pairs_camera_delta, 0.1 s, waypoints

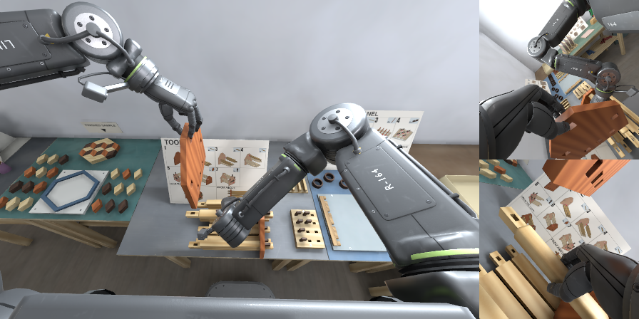R -33 188 585, 7 64 77, -15 -76 64, 11, tips 14 23 104, 20 49 105, 5 45 104, -9 38 49, -17 32 45. L -120 -64 391, 0 63 78, -100 -1 1, 9, tips 12 -27 105, 19 -48 106, 5 -48 106, -8 -34 49, -17 -32 45. Base. Camera 737, 0 -63 -78

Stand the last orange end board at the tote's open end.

R: position x=+6 y=+0 z=-1 rotation rx=+0.0 ry=-1.8 rz=+1.4 grip=-11 thumb thumb_x=+2 thumb_y=+31 thumb_z=-14 index index_x=-2 index_y=-13 index_z=-6 middle middle_x=-1 middle_y=-9 middle_z=-5 ring ring_x=+0 ring_y=-1 ring_z=+0 little little_x=-1 little_y=+0 little_z=+0 | L: position x=+1 y=+0 z=+0 rotation rx=-0.4 ry=-0.3 rz=-0.2 grip=-9 thumb thumb_x=+2 thumb_y=-22 thumb_z=-9 index index_x=-1 index_y=+11 index_z=-4 middle middle_x=+0 middle_y=+10 middle_z=-5 ring ring_x=+0 ring_y=+0 ring_z=+0 little little_x=+0 little_y=+0 little_z=+0 | base forward=+0 left=+1 turn_left=+0.0
